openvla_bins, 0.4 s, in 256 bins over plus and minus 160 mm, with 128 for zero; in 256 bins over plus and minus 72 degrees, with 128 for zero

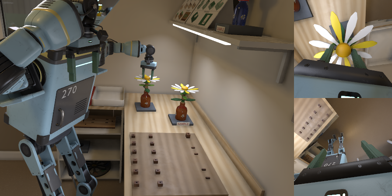R -206 -82 753, -7 93 36, -38 31 -87, 110. L 3 -156 1720, -9 93 37, -95 -19 25, 56. Base. Camera 733, 7 -93 -36

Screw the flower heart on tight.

128 128 128 128 128 128 255 128 117 123 128 128 128 130 128 128 128
